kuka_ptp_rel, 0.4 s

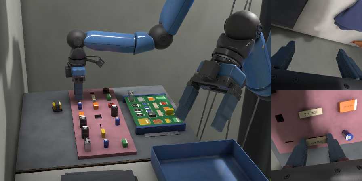R joints 22 18 79 0 -97 0, 514 -387 43, 0 0 -100, 36 93 0, 45. L joints 17 20 118 0 -94 -17, 607 379 315, 65 20 -73, -7 98 20, 94. Torso joints 735. Base. Camera 1129 908 700, -52 -75 -41, -83 55 3

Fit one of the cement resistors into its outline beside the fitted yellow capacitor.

R: PTP_REL {A1 -4.32, A2 -7.73, A3 15.83, A4 0.01, A5 -8.10, A6 4.32}
R: GRIP(40.4)
